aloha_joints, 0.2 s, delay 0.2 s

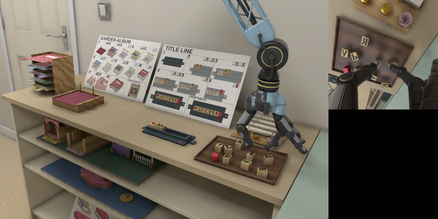R joints -4 90 -34 72 65 38 -8, 753 -214 865, -1 0 -100, 66 -75 -1, 33, tips 0 -29 176, 30 125 157, 0 27 178, -30 123 159. Torso joints 898. Camera 34 -736 1302, 53 77 -37, 83 -56 2
[-0.066, 1.580, -0.586, 1.257, 1.141, 0.656, -0.133, 0.22, 0.000, -0.029, 0.176, 0.030, 0.125, 0.157, 0.000, 0.027, 0.178, -0.030, 0.123, 0.159, 0.898]

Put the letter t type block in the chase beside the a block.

[-0.008, 1.610, -0.581, 1.171, 1.086, 0.666, -0.269, 0.22, 0.000, -0.029, 0.176, 0.030, 0.125, 0.157, 0.000, 0.027, 0.178, -0.030, 0.126, 0.156, 0.898]
